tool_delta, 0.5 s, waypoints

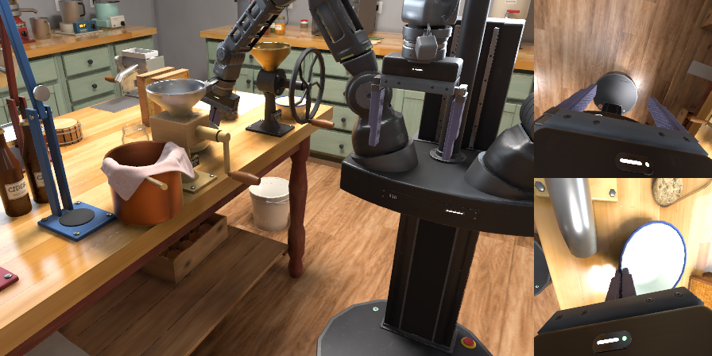R -179 497 1323, -28 95 11, -89 -30 33, 2. L 239 281 689, 0 100 0, -86 0 51, 110. Camera 1427, 0 45 89, 100 0 0

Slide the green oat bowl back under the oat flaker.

R529410471500500500498 L500500500500500500500
